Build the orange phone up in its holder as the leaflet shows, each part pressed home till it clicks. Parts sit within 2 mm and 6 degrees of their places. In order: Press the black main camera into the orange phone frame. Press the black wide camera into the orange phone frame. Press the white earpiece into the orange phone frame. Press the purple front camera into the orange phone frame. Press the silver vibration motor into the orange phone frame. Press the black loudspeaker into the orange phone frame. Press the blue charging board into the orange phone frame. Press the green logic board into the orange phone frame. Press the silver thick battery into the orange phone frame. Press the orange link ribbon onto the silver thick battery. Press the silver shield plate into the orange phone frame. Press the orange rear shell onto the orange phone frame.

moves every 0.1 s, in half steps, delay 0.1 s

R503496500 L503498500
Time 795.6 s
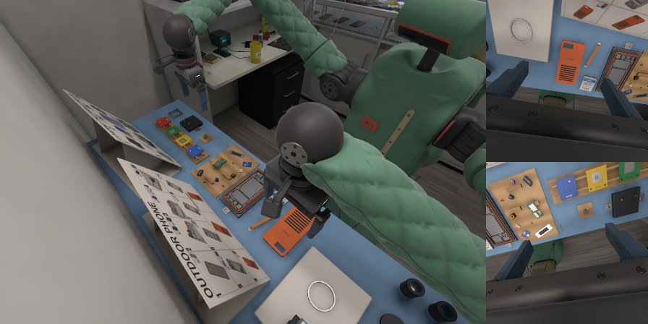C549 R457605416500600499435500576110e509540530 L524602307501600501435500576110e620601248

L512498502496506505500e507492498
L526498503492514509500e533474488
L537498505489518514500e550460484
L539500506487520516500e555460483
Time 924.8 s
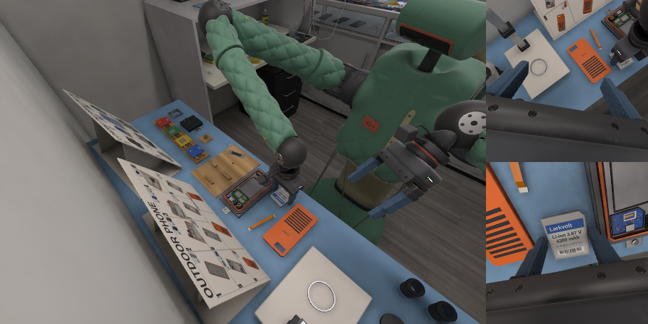C549 R531662355500600499438500579063e479554457 L565604316436574481505529596110e679593236

hold
R500498503500500500497
hold
R500498503500500500497
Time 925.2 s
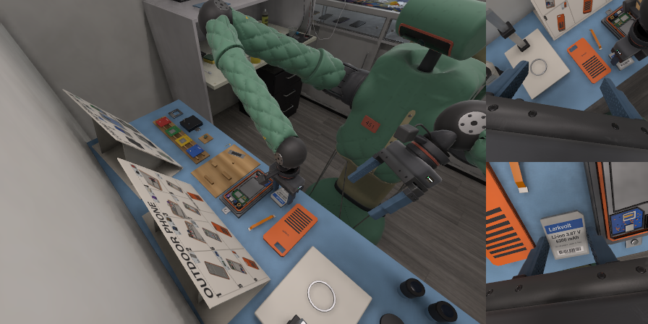C549 R531662355500600499438500579058e479554457 L565604316436574481505529596110e679593236

hold
hold
hold
R502498501500500500497
hold
hold
R500498503
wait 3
R500496503
R500494503
R500492503
R500490503
hold
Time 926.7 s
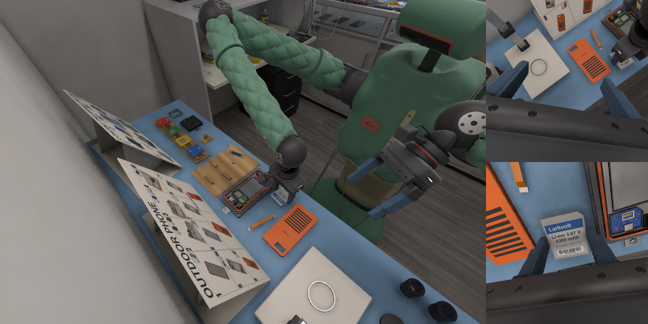C549 R531662355500600499438500579058e479554457 L565604316436574481505529596110e679593236

R500492500
hold
hold
R500496503
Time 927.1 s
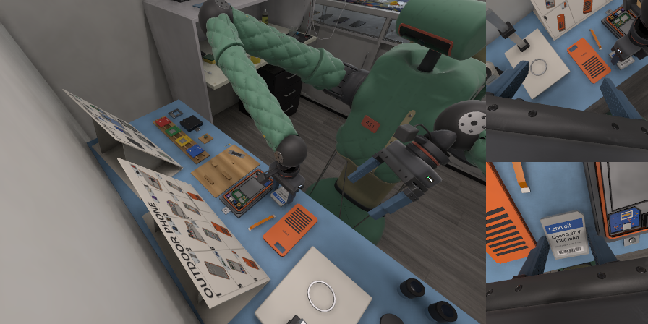C549 R531660355500600499438500579058e480553457 L565604316436574481505529596110e679593236

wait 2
R500496503
R502494501
R503490503
R502484504
R500480503
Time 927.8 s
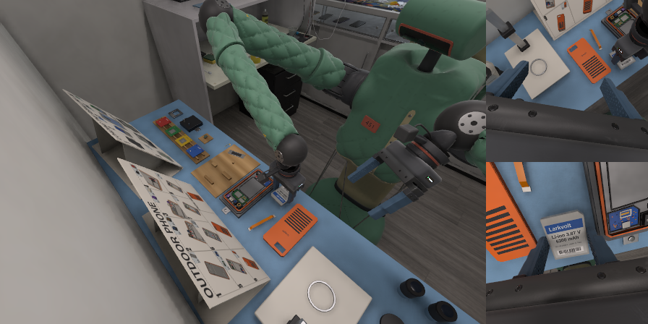C549 R531659355500600499438500579058e480553458 L565604316436574481505529596110e679593236

R499478504500498500500
R496476505
R493474505500498500500
R488474506500498500500e497508513
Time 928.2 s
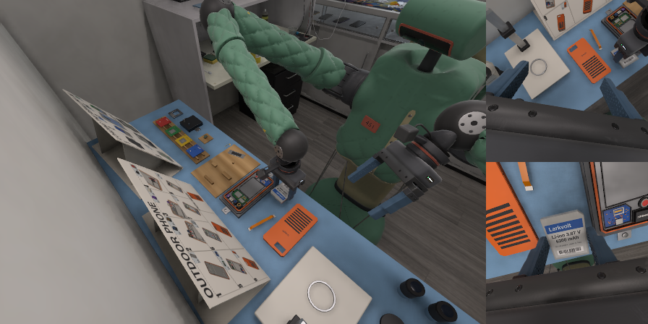C549 R530655355500600499438500578058e481551460 L565604316436574481505529596110e679593236

R482476506
R477478507500498500500
R472480508500498500500
R470486512500496500500
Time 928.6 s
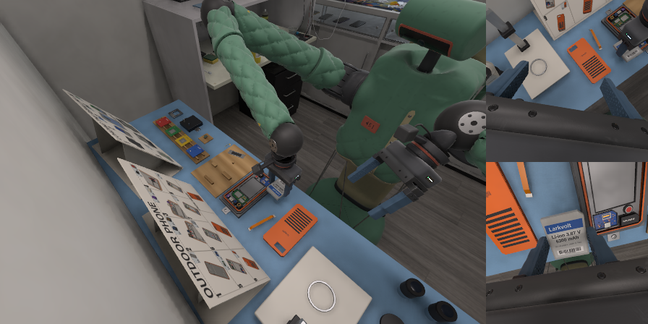C549 R526651356500600500436500577058e481551464 L565604316436574481505529596110e679593236

R468490510
R466494511
R464496512499498502500
R465500515e489522520
